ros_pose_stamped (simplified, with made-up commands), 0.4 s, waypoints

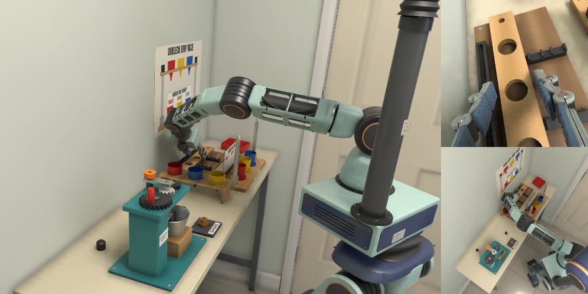R 757 48 40, 40 -59 -70, -83 -56 0, 54. Camera -479 879 621, 74 -57 -34, -59 -81 7
pose: {position: {x: 0.7573, y: 0.0480, z: 0.0400}, orientation: {x: 0.815, y: -0.429, z: 0.344, w: 0.184}}
gripper: {position: 0.0543}

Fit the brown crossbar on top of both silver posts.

pose: {position: {x: 0.7589, y: 0.0468, z: 0.0380}, orientation: {x: 0.815, y: -0.430, z: 0.343, w: 0.182}}
